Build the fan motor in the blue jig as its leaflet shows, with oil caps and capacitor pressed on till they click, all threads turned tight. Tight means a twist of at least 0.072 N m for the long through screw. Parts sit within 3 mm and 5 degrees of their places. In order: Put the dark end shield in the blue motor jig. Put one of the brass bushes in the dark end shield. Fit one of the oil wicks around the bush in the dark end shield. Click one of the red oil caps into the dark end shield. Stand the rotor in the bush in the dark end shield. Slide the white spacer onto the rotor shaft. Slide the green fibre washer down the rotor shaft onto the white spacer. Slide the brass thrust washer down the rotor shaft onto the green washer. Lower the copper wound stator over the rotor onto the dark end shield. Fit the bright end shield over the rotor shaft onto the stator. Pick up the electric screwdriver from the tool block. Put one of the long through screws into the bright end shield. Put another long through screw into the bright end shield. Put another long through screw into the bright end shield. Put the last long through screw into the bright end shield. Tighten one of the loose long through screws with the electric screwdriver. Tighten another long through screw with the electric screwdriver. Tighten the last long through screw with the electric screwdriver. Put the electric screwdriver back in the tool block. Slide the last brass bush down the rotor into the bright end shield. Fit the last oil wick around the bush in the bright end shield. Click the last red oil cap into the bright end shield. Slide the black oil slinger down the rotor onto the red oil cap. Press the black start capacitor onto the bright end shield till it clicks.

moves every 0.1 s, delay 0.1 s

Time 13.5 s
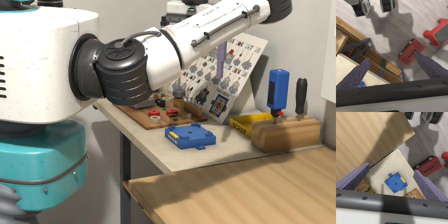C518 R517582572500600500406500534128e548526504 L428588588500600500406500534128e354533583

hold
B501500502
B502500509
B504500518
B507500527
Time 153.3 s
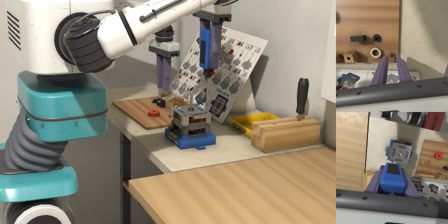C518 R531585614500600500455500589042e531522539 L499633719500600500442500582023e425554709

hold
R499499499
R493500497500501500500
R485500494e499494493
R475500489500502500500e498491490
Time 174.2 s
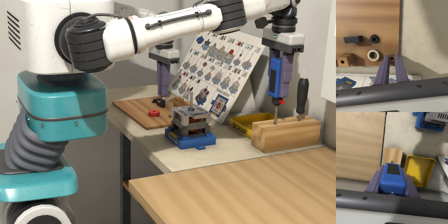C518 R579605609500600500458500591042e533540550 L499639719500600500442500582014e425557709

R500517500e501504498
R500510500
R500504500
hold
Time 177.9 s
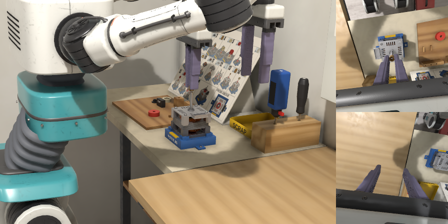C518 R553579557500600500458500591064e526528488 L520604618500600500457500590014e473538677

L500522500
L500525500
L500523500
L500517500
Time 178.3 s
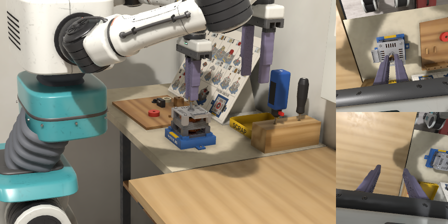C518 R553579557500600500458500591064e526528488 L520612618500600500457500590014e474543677

L500512500
L500508500
hold
hold
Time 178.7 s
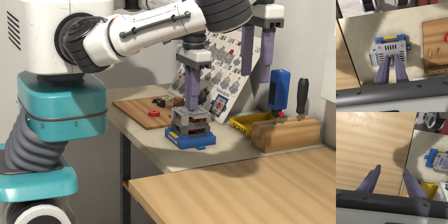C518 R553579557500600500458500591064e526528488 L520618618500600500457500590014e474546678

L500501500500500500510
hold
hold
hold
hold
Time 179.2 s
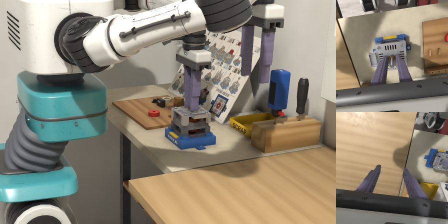C518 R553579557500600500458500591064e526528488 L520618618500600500457500590024e474546678

hold
L500488500
L500476500
L500462500e497478498
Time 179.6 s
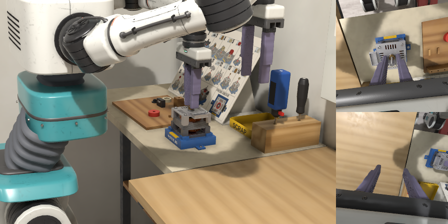C518 R553579557500600500458500591064e526528488 L520615618500600500457500590024e474545678

L500455503
L496466519
L492485536500500500520
L490502547
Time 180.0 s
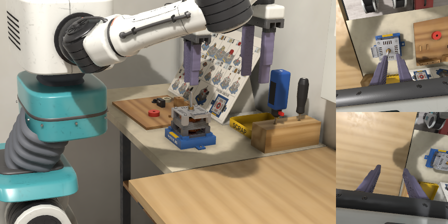C518 R553579556500600500458500591064e526528488 L519600624500600500457500590024e471536679

L490512550
L489517550
L489518551
L489517551e470510522
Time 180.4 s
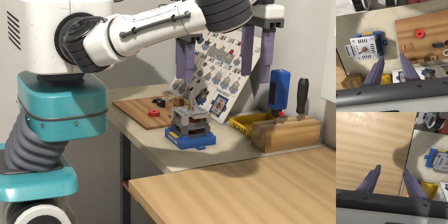C518 R553579557500600500458500591064e526528488 L514605646501600500458501591044e458541693

L489517551e470508519
L490517551e470509517
L490517551e472509514
L489517550
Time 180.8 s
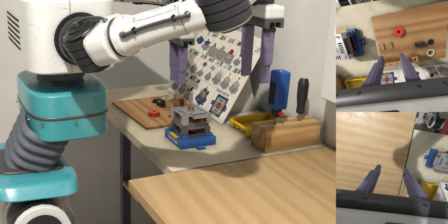C518 R553579557500600500458500591064e526528488 L510613669500600499458501591044e444545702

L489517551
L489516551
L490517550
L490520548
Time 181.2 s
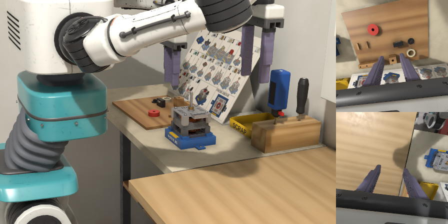C518 R553579557500600500458500591064e526528488 L505620691500600499458501591044e433550707

L491523543
L494524527
L498523511
L500514503
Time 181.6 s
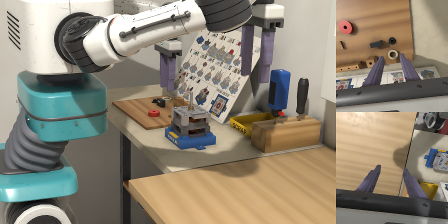C518 R553579557500600500458500591064e526528488 L502630706500600499458501591044e427554708

hold
L500500499
hold
L500502500
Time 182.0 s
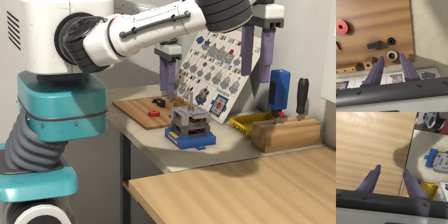C518 R553579557500600500458500591064e526528488 L502633706500600500458500591044e427555708

L500509500
L500516499
L501516499
L501513500e503500500
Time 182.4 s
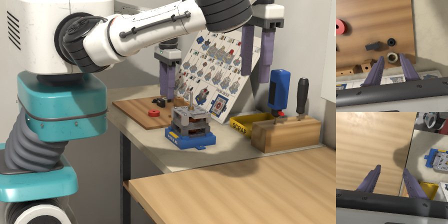C518 R553579557500600500458500591064e526528488 L502637706500600500457500591044e428556708

Re499498500 L500507500e502499500
hold
hold
L500501500500500500497
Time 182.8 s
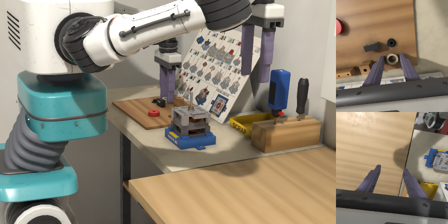C518 R553579557500600500458500591064e526527488 L502640706500600500457500591044e428557708

hold
hold
hold
hold
L500500500500500500497
